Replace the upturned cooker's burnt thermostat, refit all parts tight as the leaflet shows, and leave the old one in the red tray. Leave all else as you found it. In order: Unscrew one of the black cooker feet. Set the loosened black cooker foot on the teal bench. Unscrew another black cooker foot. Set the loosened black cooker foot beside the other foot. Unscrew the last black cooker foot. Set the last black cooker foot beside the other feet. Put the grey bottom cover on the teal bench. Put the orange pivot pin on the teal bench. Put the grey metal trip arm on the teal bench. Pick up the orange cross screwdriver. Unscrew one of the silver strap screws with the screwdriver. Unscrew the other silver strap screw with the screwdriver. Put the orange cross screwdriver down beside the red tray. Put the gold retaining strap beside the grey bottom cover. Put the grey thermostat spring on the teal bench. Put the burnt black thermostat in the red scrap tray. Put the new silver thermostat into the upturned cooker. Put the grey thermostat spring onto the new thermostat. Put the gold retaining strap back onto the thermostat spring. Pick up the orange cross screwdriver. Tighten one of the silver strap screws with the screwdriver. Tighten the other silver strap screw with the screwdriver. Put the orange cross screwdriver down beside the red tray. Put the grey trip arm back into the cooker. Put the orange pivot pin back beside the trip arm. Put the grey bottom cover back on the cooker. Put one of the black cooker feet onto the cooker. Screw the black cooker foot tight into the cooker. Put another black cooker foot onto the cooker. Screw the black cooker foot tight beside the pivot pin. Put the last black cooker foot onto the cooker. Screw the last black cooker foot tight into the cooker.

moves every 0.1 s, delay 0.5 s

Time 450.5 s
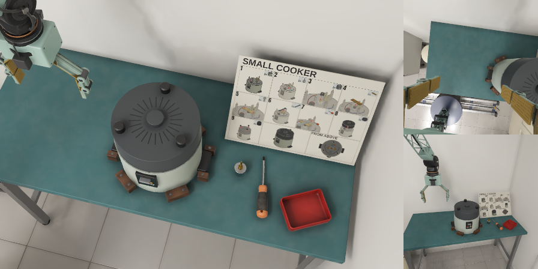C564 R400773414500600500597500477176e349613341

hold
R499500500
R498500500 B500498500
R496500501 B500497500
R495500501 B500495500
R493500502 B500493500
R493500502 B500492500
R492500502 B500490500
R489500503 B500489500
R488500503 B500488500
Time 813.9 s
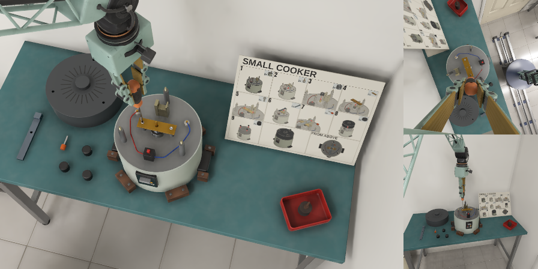C564 R458757402501600498430499429032e391612326

R501503500500541500500
R502503500500538501500
R501503499500524501500
hold
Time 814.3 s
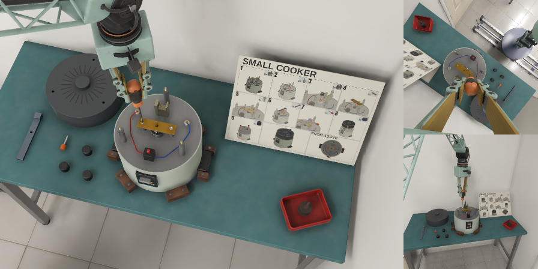C564 R458757402500600498402499481032e392613327

hold
hold
R501499500
R500495500500498501500
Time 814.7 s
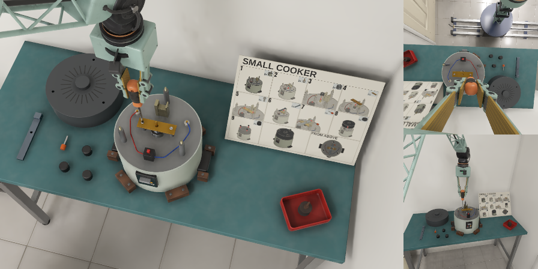C564 R459757402499600499408499539032e393613326

R500495500500484500500
R499497500500468500500
R499500500500461500500
R499500500500461500500
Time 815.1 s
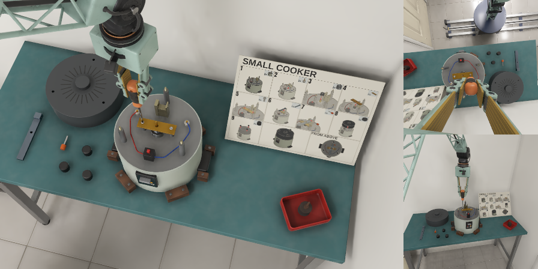C564 R459757402499600499411499545032e392613326

R499500500500461500500
R498499500500460500500
R498499500500460500500
R499499499500460500500
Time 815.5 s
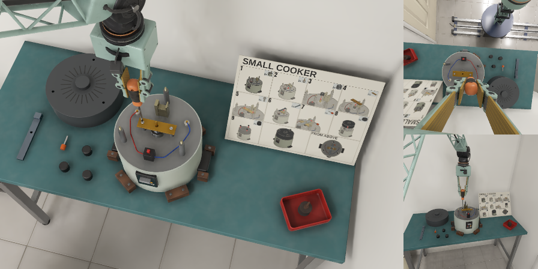C564 R458756402498600499403499523032e392613326

R499500499500460500500
R499500499500460500500
R499500499500460500500
R500500499500460500500
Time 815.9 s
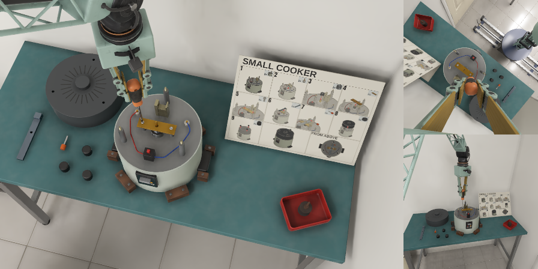C564 R458756402499600498407499464032e392612326

R500499499500460500500
R500499498500460500500
R500500498500460499500
R500500498500461499500
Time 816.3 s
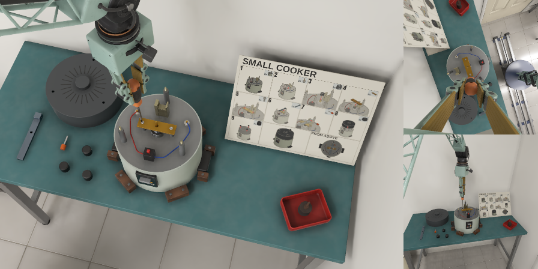C564 R457756401500600498443499418032e391612326

R500500499500461500500
R501500499499460500500
R501500499500460500500
R501500499500460500500
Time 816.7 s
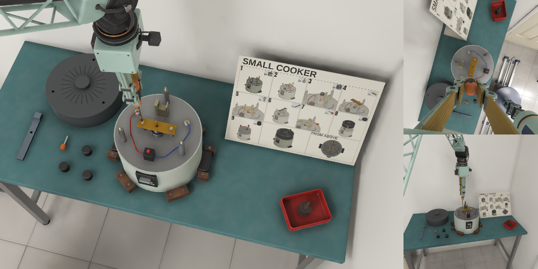C564 R457756401501600499500499400032e390611325

R501499499500460500500
R501500499500460500500
R501500499500460500500
R502500500500460500500
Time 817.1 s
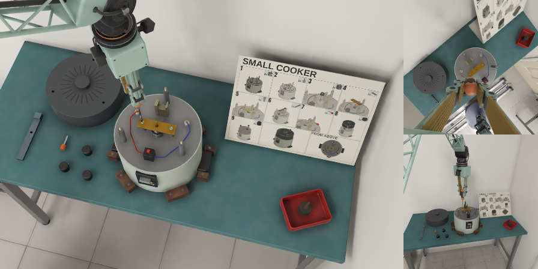C564 R458756400502600500556499417032e390610324

R502500500500460500500
R501500500500460500500
R501500500500460500500
R501500501500460500500
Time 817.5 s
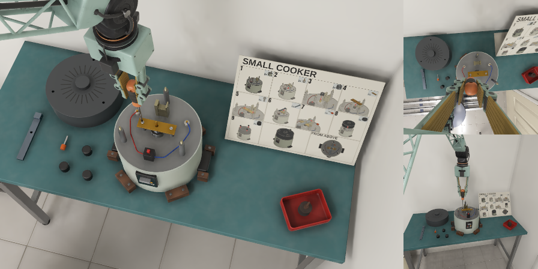C564 R458756400502600501593499464032e390610323

R501500501500460500500
R501499501500460500500
R501499501500460500500
R501500501500463500500
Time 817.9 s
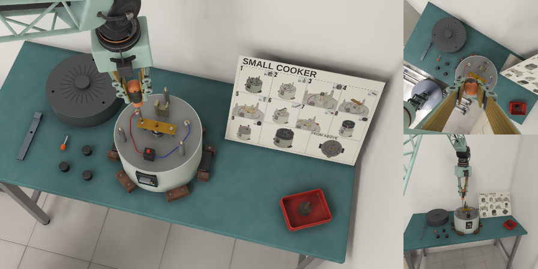C564 R459756400501600502597499523032e391610323

R501500501500477500500
R500500500500492500500
hold
hold
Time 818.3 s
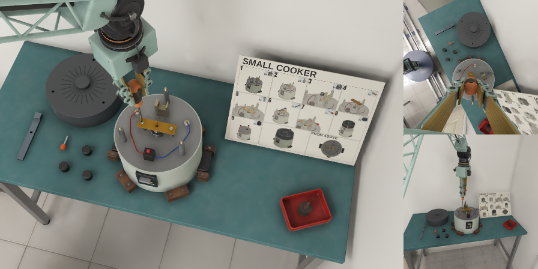C564 R459756400499600502567499574032e392611323

R500500501
R500501501
R500504501
R500506500500503500500
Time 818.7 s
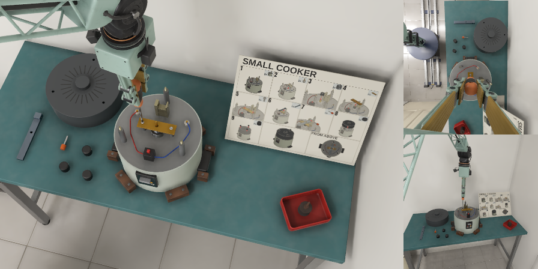C564 R459756401499600502537499593032e392611324

R500505499500517500500
R499503498500531500500
R499503499500539500500
R499503499499541501500
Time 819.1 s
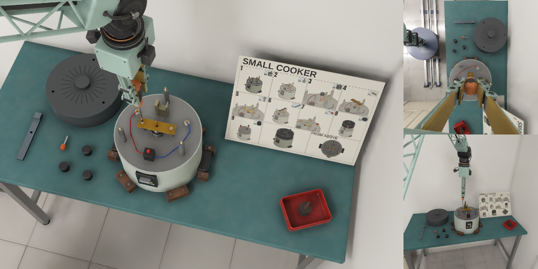C564 R459756401499600502538499593032e392612324

R499503499499540501500
R499503499500540500500
R499503499500541500500
R499503499500541501500
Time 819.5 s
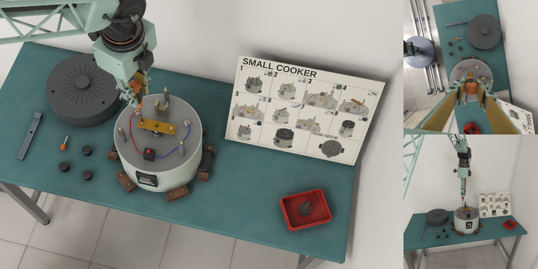C564 R459757400499600503558498581032e392611324

R499503500500540501500
R498503500500540501500
R498503500499541501500
R499503500500541501500
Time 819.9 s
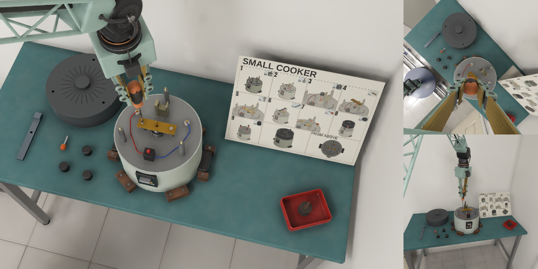C564 R459757400501600503594498534032e391611323

R499503500500541501500
R499503501500541501500
R499503501500540501500
R499503501500540501500
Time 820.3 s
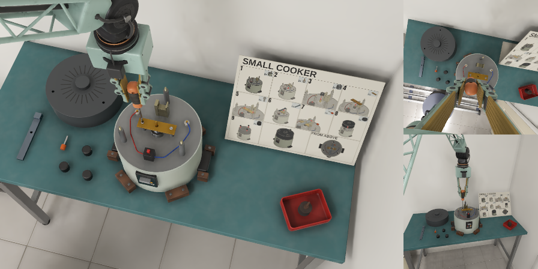C564 R458757400502600502597498475032e390610323

R500503501500541501500
R500503502500541501500
R499503501500540500500
R499503501500540500500
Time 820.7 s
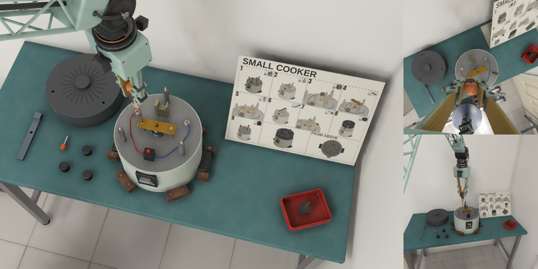C564 R457757400503600501565499424032e390610324

R500503501500541501500
R501503501500541501500
R501503501500540501500
R500503501500540500500
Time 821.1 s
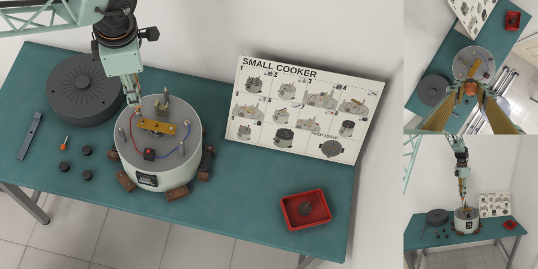C564 R457757401502600499511499401032e390611325

R500503501500541500500
R501503500500541500500
R502503501500541501500
R502503500500541501500
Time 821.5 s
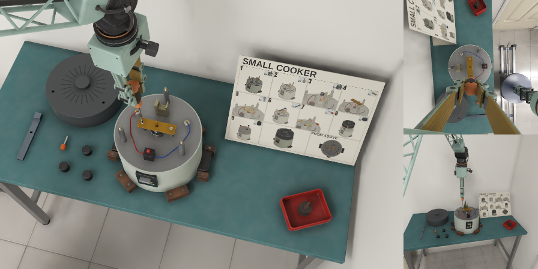C564 R457757401502600498453499412032e391612326

R501503500500540500500
R501503500500540500500
R501503500500541500500
R502503499500538501500
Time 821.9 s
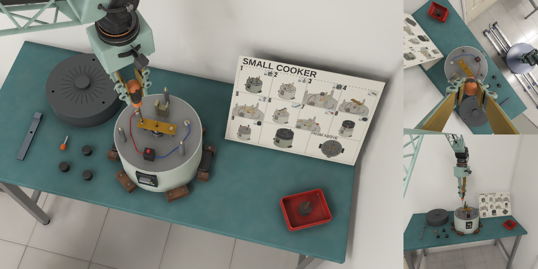C564 R458758402501600498411499454032e391613327

R501503499500524501500
R500503500500509500500
hold
R500503500
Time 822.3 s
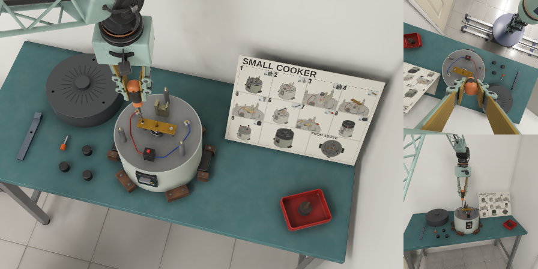C564 R458758402499600498401499512032e392613327

R501502500
R501499499
R500495500500498501500
R500494500500484500500
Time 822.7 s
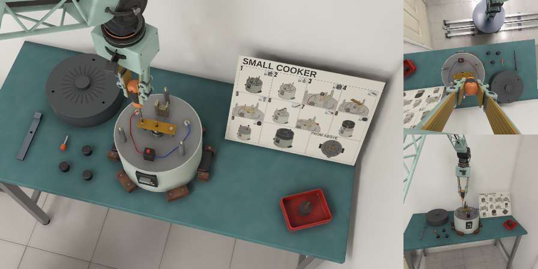C564 R459758402498600499412499547032e393613326

R499497500500468500500
R499500500500460500500
R499500500500460500500
R499499500500461500500
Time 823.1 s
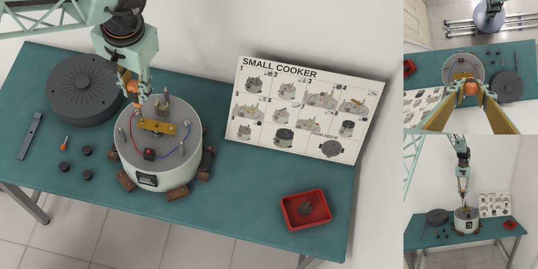C564 R459757402498600499411499547032e393613326

R498500500500461500500
R498500500500460500500
R499500499500460500500
R499499499500460500500
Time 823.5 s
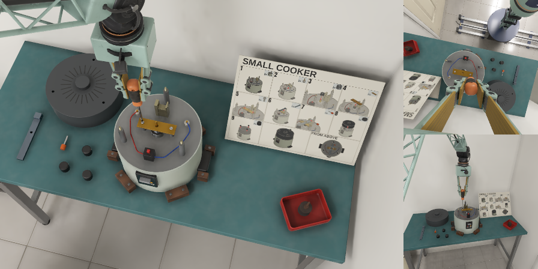C564 R458756402499600499400499509032e392613326

R499499499500460500500
R499499499499460500500
R500500499500460500500
R500501499500460500500
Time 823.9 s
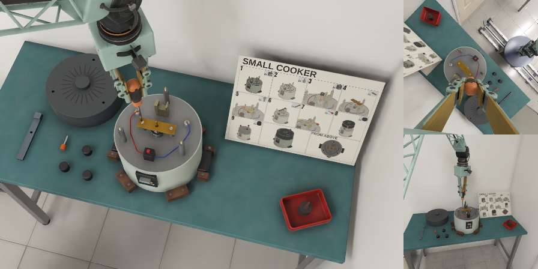C564 R458756402500600498412499452032e391612326

R500500498500460500500
R499500499500461500500
R500499499500461500500
R501499499500460500500
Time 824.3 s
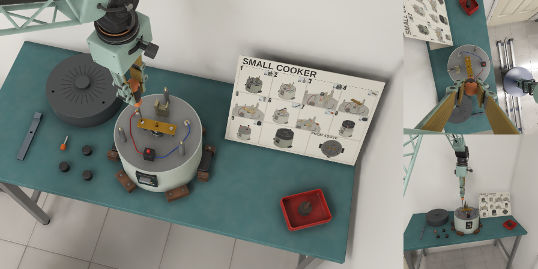C564 R457756401501600498455499411032e390612326

R501500498500460500500
R501500499500460500500
R501500499500460499500
R501500499500460500500
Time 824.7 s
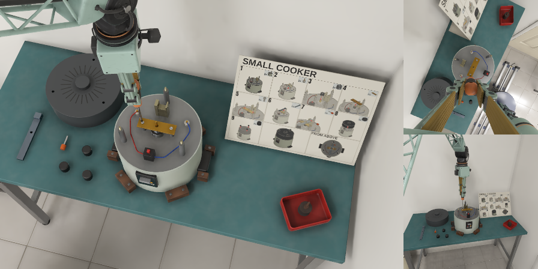C564 R457756401502600499513499401032e390611325

R501500499500460500500
R502500499500460500500
R501500499500460500500
R501500500500460500500
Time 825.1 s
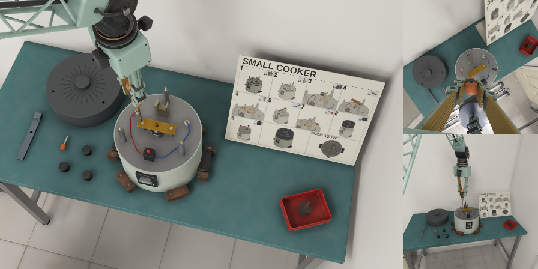C564 R458756400502600500567499426032e390610324

R501500500500460500500
R501499500500460500500
R501499501500460500500
R502500501500460500500
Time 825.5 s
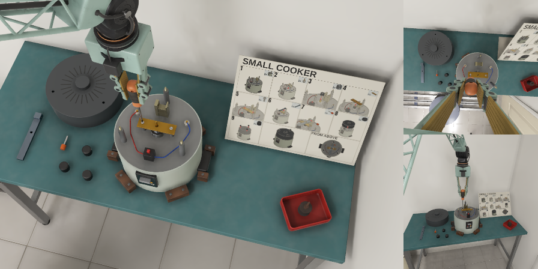C564 R458756400502600501597499477032e390610323

R502500501500460500500
R501500501500460500500
R500499501500463500500
R500500501500476500500
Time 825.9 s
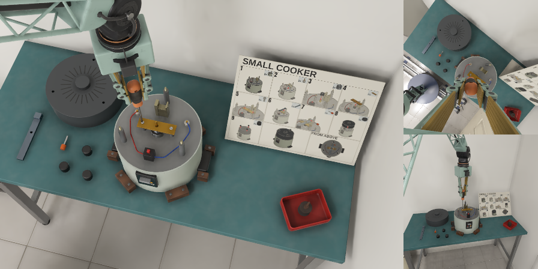C564 R459756400501600502593499536032e391610323

hold
hold
hold
R500500500
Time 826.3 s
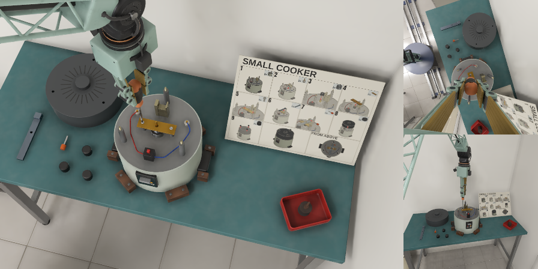C564 R459756400499600502557499582032e392611323

R501501500
R501504500
R500507500500503500500
R499505499500516500500
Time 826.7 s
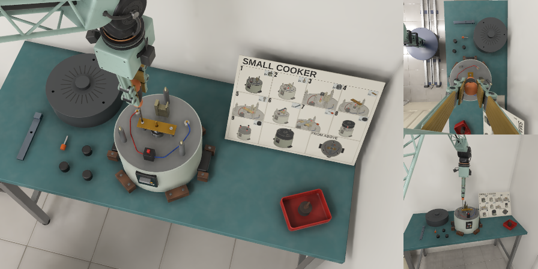C564 R459756401499600502538499592032e392611324

R499502499500531500500
R499503499500539500500
R500503499500541500500
R499503499500541500500
R499503499500541500500
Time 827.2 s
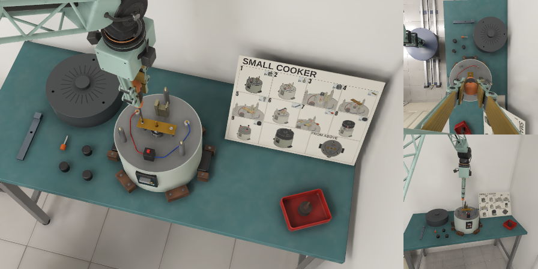C564 R459758401499600502540499592032e393612324

R499503500500541500500
R499503500500541500500
R499503500500541500500
R499503500500541500500
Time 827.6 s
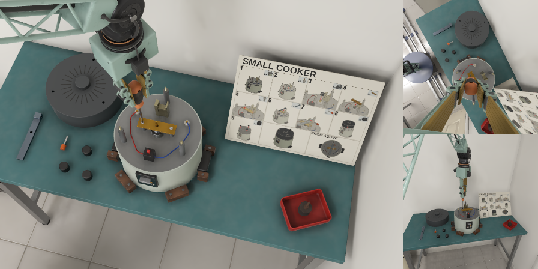C564 R459758400500600502580499560032e392611324

R499503500500542500500
R499503500500542500500
R500503501500535500500
R500503500500519501500
